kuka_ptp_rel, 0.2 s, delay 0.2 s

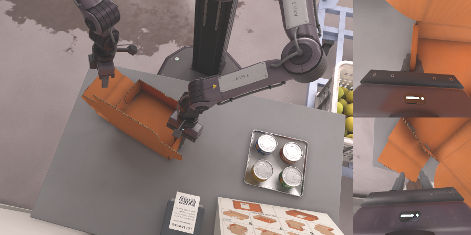R joints 113 36 -125 113 -67 -6 33, 477 -189 158, 23 -14 -96, 75 66 9, 40. L joints 86 31 -120 94 -43 -25 -40, 544 120 27, 41 -5 -91, -13 -99 0, 9. Torso joints 769. Base. Camera 833 269 1119, -32 -17 -93, -42 91 -2

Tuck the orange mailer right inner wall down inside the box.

R: PTP_REL {A1 -0.56, A2 6.65, A3 0.41, A4 2.61, A5 0.27, A6 -4.86, A7 -12.07}
R: GRIP(43.9)
L: GRIP(8.2)
